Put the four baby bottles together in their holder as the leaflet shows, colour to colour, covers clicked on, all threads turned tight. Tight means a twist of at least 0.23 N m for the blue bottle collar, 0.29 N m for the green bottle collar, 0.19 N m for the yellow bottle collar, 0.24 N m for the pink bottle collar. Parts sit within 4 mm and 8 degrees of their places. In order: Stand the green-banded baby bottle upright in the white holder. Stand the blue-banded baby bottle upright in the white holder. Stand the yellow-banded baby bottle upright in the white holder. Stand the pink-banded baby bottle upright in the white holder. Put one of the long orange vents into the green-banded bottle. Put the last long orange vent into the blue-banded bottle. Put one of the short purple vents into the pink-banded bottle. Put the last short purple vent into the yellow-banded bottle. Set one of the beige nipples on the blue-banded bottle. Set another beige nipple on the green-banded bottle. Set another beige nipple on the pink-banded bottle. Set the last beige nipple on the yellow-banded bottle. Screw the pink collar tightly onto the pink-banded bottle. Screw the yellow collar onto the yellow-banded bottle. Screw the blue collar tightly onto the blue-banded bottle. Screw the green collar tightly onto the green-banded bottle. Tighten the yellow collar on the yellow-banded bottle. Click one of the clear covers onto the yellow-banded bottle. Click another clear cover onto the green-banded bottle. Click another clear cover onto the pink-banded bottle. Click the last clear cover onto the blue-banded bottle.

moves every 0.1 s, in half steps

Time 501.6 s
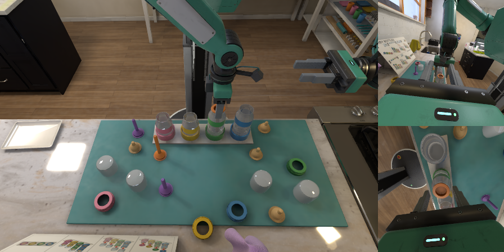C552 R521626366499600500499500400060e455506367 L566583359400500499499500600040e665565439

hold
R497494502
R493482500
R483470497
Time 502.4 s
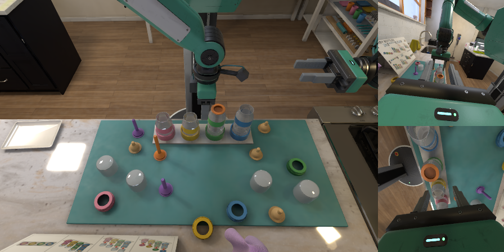C552 R510621361499600499499499400060e439506367 L567583359400500499499500600040e665565439

R409510465e384558503
R409510465499500498500e395546513
R410510467e398544520
R410510467500500500500e410538524
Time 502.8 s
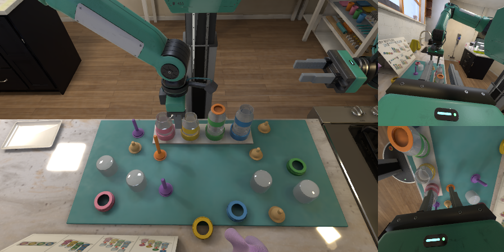C552 R488623351500600499500499400040e414516369 L566583359400500499499500600040e665565439

R414510466e427528525
R421508469e427538527
R438506476
R456504484500500500500
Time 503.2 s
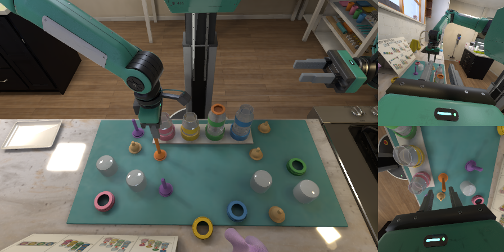C552 R474625345500600500500500400040e399523375 L566583359400500499499500600040e665565439

R478500493
R493498500
hold
hold
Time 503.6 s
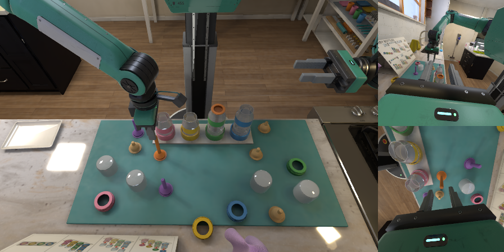C552 R472625343500600500500500400040e397523376 L566583359400500499499500600040e665565439

hold
hold
hold
R498518501 L481500503
R500540500499500498500 L462500504
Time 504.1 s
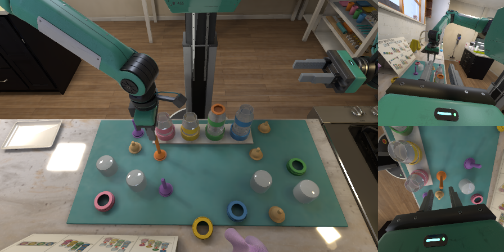C552 R471625343500600500500500400040e398524375 L566583359400500499499500600040e665565439

R498550501 L440502504
R497548499 L424504505500500500530
R497538502 L412504506
R499524503500500500466e501528497 L408504506
